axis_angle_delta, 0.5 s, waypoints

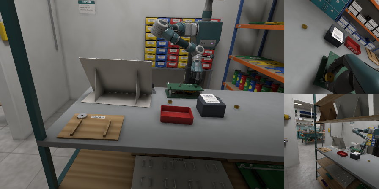R 425 -149 83, 0 0 -100, 97 -22 0, 18, tips 14 30 124, 24 65 125, 6 62 125, -10 43 56, -22 42 51. Base. Camera 1529 -599 455, -92 5 -39, 5 100 2

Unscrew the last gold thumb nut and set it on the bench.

position: 0.1 0.2 0.0; rotation: 0.00 -0.01 1.00 47.3; gripper: 0.6; thumb: 0.0 0.1 0.0; index: 0.0 -0.2 0.0; middle: 0.0 0.0 0.0; ring: 0.0 0.0 0.0; little: 0.1 -0.1 0.1
base: 0.0 0.0 0.1
